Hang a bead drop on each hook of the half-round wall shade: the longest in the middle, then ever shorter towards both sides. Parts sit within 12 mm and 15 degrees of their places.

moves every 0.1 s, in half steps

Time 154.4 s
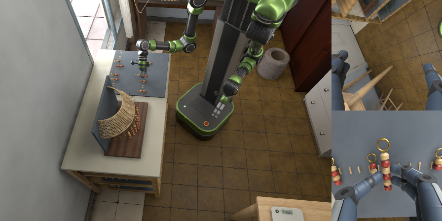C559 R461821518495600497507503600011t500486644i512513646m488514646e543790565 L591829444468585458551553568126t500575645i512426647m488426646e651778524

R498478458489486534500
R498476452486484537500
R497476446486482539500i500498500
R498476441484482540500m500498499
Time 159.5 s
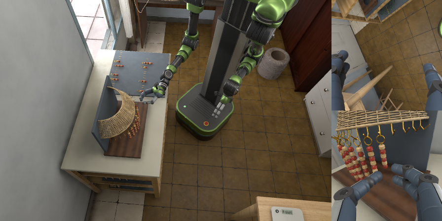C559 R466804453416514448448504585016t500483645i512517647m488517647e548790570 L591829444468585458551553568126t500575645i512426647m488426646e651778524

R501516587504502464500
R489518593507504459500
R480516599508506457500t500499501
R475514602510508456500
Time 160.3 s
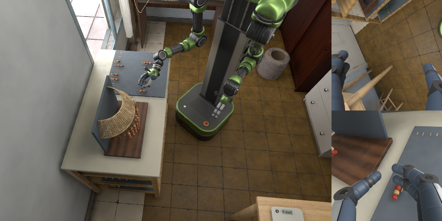C559 R460810489432560458460518590018t500482646i512517647m488517647e562788577 L591829444468585458551553568126t500575645i512426647m488426646e651778524

R484510614515514459500
R491510616515514459500
R500510617516514460500
R508512618516516460500
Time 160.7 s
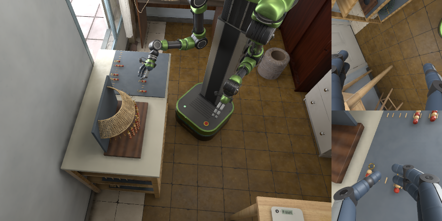C559 R458813510447579469473518594018t500482646i512517647m488517647e563788572 L591829444468585458551553568126t500575645i512426647m488426646e651778524

R517514617516518460500
R522514613516518460500
R527516609517518460500
R529518604517518460500
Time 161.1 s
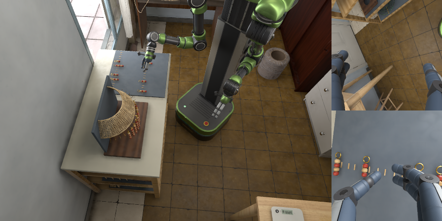C559 R463816532466592482487514598018t500482646i512517647m488517647e562788568 L591829444468585458551553568126t500575645i512426647m488426646e651778524

R531518597516518460500
R529520587516520462500
R528520577514518463500
R525518563514516467500
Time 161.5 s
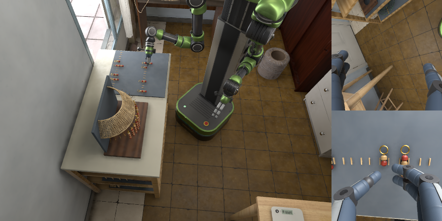C559 R469820549488599494502506600018t500482646i512517647m488517647e559789565 L591829444468585458551553568126t500575645i512426647m488426646e651778524

R520514550511514473500
R513508529
R507502512504504492500
hold
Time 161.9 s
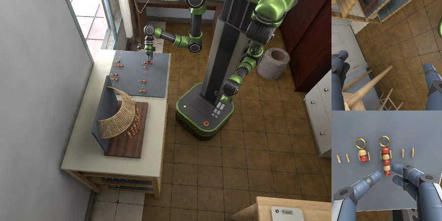C559 R472822555500600499509501600018t500482646i512517647m488517647e556789565 L591829444468585458551553568126t500575645i512426647m488426646e651778524

hold
hold
R497512499
R496524499
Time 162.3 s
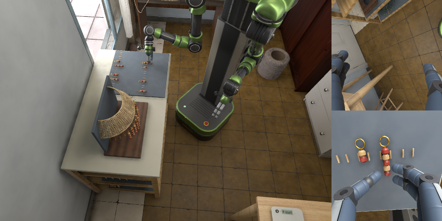C559 R471823555500600499509501600018t500482646i512517647m488517647e556789565 L591829444468585458551553568126t500575645i512426647m488426646e651778524

R496530499
R498528501
R500522500
R500516500
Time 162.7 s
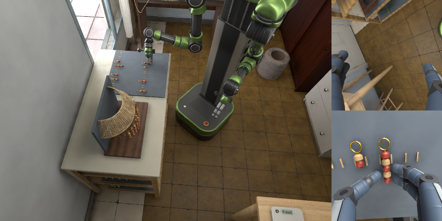C559 R471828555500600499509501600018t500482646i512517647m488517647e556789565 L591829444468585458551553568126t500575645i512426647m488426646e651778524

hold
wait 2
Rt500502500i500499500m500499500
Rt500505498i500497499m500496499
Rt500506498i500495499m500495499
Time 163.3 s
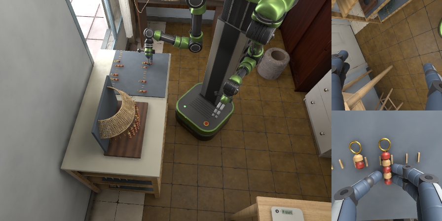C559 R471828555500600499509501600014t500484645i512516646m488516646e556789565 L591829444468585458551553568126t500575645i512426647m488426646e651778524

Rt500506498
Ri500497499
Rt500503499i500497499m500496499
R501496497
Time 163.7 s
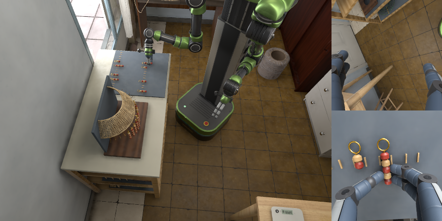C559 R471828555500600500509500600011t500487644i512514646m488514646e556789565 L591829444468585458551553568126t500575645i512426647m488426646e651778524

R502490493
R487486492
R462490490t500503499
R455502493
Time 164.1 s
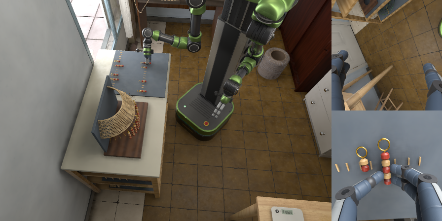C559 R467827554500600500509500600010t500487644i512514646m488514646e554789565 L591829444468585458551553568126t500575645i512426647m488426646e651778524

R469516496
hold
R500500500
R502482499
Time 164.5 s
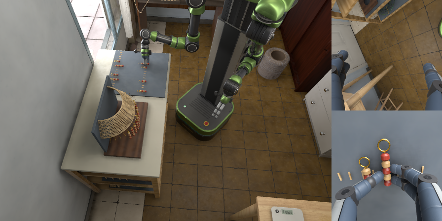C559 R464828553500600500509500600010t500487644i512514646m488514646e550790566 L591829444468585458551553568126t500575645i512426647m488426646e651778524

R500460500
R500458500
R500472500
hold
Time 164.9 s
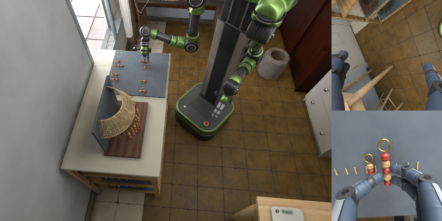C559 R464822553500600499509501600010t500487644i512514646m488514646e549790566 L591829444468585458551553568126t500575645i512426647m488426646e651778524

hold
R503498501
hold
R500496494498496505500m500498499
R496492482495492515500t500502500i500498500
R492486467490486525500
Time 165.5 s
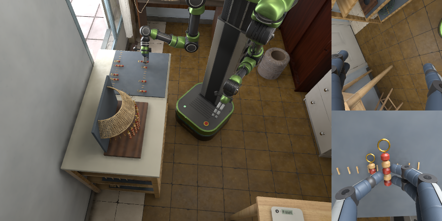C559 R464822552497600498507502600011t500486644i512514646m488514646e549790566 L591829444468585458551553568126t500575645i512426647m488426646e651778524

R488482453486484533500m500499500
R485480442486482537500
R486478433484480538500m500498500
R486478424484480538500
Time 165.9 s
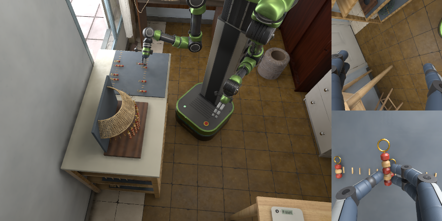C559 R461818542476596488494511599011t500486645i512514647m488514646e556789566 L591829444468585458551553568126t500575645i512426647m488426646e651778524

R485478416482480538500
R485478410482482538500
R485478405482482538500
R488480400484482540500
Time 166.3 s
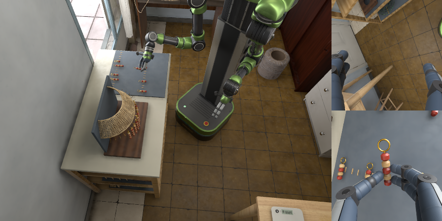C559 R457814525457586474479518596011t500486645i512514647m488514647e561788568 L591829444468585458551553568126t500575645i512426647m488426646e651778524

R490480395484482540500
R493480392483482540500
R495482391482482538500
R499482390483482540500
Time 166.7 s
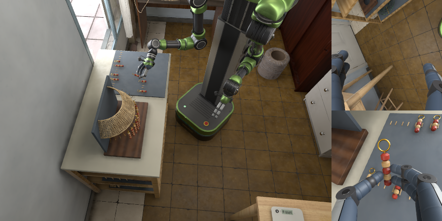C559 R455810506441571461464520591011t500486645i512514647m488514647e562788572 L591829444468585458551553568126t500575645i512426647m488426646e651778524

R500482387484482540500
R504480386484484540500
R506480387484484540500
R509480390485484541500
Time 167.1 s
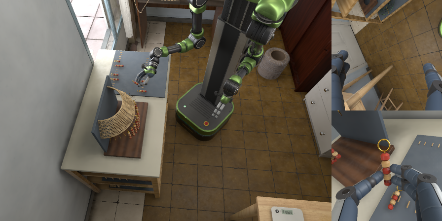C559 R456806485430550449450517585011t500486645i512514647m488514647e558789574 L591829444468585458551553568126t500575645i512426647m488426646e651778524

R513478395486486543500
R515478401488486543500
R516476409490488544500
R516476422491490541500
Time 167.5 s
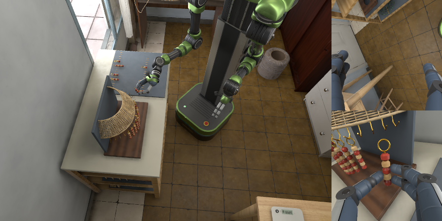C559 R458802468425529440440510580011t500486645i512514647m488514647e553789572 L591829444468585458551553568126t500575645i512426647m488426646e651778524

R515478435494492536500
R512482455495494527500
hold
R504496494
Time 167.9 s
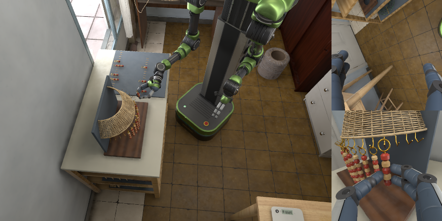C559 R460798457424511436436500577011t500486645i512514647m488514647e549790570 L591829444468585458551553568126t500575645i512426647m488426646e651778524

hold
hold
R488500491500498500500
R475502484
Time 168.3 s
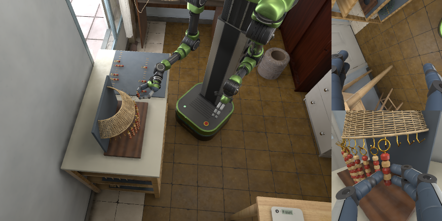C559 R459798456424510435435500576011t500486645i512514647m488514647e549790569 L591829444468585458551553568126t500575645i512426647m488426646e651778524

R468504477
R470506477
R475506479
R481506483
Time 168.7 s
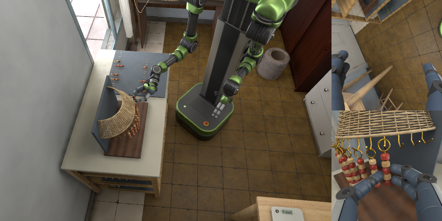C559 R454800452424510435435500576011t500486645i512514647m488514647e544790564 L591829444468585458551553568126t500575645i512426647m488426646e651778524

R484510486
R488514490
R489514493
R492512495
